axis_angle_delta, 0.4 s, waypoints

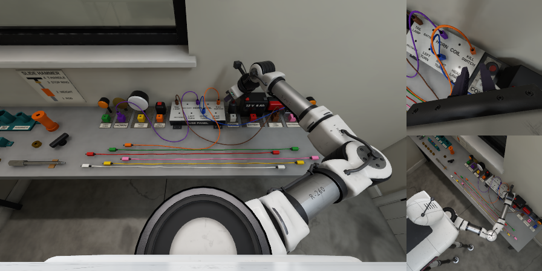R 820 -118 928, 40 34 -85, 67 -74 1, 24. Base. Head 0 55. Camera 242 0 1449, 57 0 -82, 0 -100 0

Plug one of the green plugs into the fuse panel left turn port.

position: -7.5 -7.6 1.2; rotation: -0.66 0.59 0.46 29.2
base: 0.0 0.0 0.0
head: -0.1 0.0
